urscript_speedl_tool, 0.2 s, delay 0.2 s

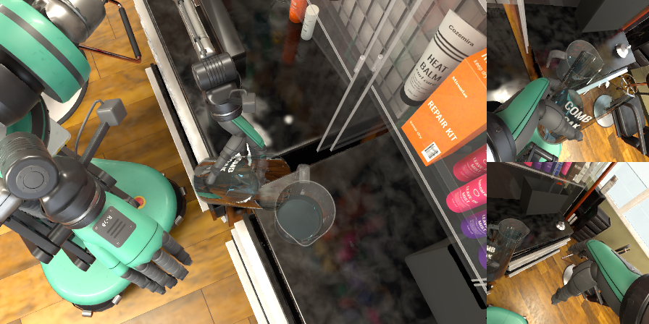R -126 644 85, 0 100 0, 81 0 -59, 96, tips 15 -12 123, 21 106 124, 4 106 125, -13 107 122, -28 104 102. L -9 872 229, -28 51 -81, -81 -58 -9, 94, tips 13 9 123, 20 -100 125, 4 -98 125, -13 -98 121, -28 -92 108. Camera 1030, 1 96 29, 100 -1 0

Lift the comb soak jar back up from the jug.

speedl(in_tool([0.000, 0.000, 0.000, 0.00, 0.00, 0.00]), a=5) # right
rq_move(0) # right
set_thumb([0.000, 0.000, 0.000]) # right
set_index([0.000, 0.000, 0.000]) # right
set_middle([0.000, 0.000, 0.000]) # right
set_ring([0.000, 0.000, 0.000]) # right
set_little([0.000, 0.000, 0.000]) # right
speedl(in_tool([0.016, -0.020, -0.042, 0.13, 0.07, 0.07]), a=5) # left
rq_move(46) # left
set_thumb([0.000, 0.000, 0.000]) # left
set_index([0.000, 0.000, 0.000]) # left
set_middle([0.000, 0.000, 0.000]) # left
set_ring([0.000, 0.000, 0.000]) # left
set_little([0.000, 0.000, 0.000]) # left
